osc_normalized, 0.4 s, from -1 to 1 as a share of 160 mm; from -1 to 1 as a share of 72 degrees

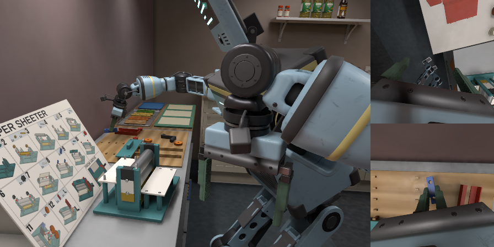R 555 -579 70, 33 -10 -94, -7 -99 8, 15. L 329 418 240, 0 0 -100, 70 -71 -1, 110. Base. Camera 506 747 471, -24 -93 -27, -97 24 3

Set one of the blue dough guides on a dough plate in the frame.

[-0.050, 0.284, 0.119, -0.042, 0.076, 0.218, 0.83, 0.000, 0.000, 0.000, 0.000, 0.000, 0.000, -1.00, 0.000, 0.000, 0.000]
